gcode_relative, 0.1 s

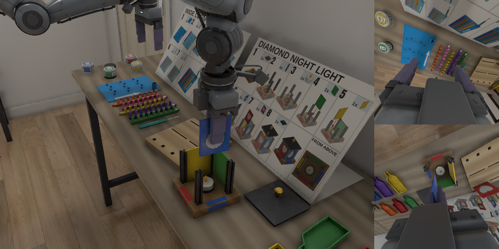R 390 -488 183, 0 0 -100, 33 94 0, 6. L 590 57 203, 0 0 -100, 0 -100 0, 94. Base. Camera -36 -915 592, 53 65 -54, 77 -63 0

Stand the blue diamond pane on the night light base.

T1 G91 G1 X-2.5 Y-4.2 Z-4.2 A-0.1 B0.1 C1.3 S0.3
